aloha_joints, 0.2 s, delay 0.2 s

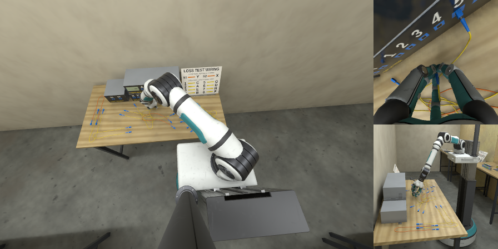R joints -42 70 74 -48 22 -99, 628 423 50, 44 3 -90, -90 -6 -44, 23, tips 0 -6 147, 9 0 147, 15 21 150, -16 22 150, -11 1 148. Torso joints 867. Base. Camera 3 186 950, 41 -3 -91, -8 -100 0
[-0.737, 1.215, 1.292, -0.830, 0.383, -1.732, 0.15, 0.000, -0.006, 0.147, 0.009, 0.000, 0.147, 0.015, 0.021, 0.150, -0.016, 0.022, 0.150, -0.011, 0.001, 0.148, 0.867, 0.000, 0.000, 0.000]

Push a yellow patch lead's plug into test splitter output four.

[-0.736, 1.239, 1.276, -0.843, 0.377, -1.718, 0.05, 0.000, 0.000, 0.144, -0.004, -0.002, 0.140, 0.015, 0.021, 0.150, -0.016, 0.022, 0.150, 0.002, -0.001, 0.142, 0.867, 0.000, 0.000, 0.000]
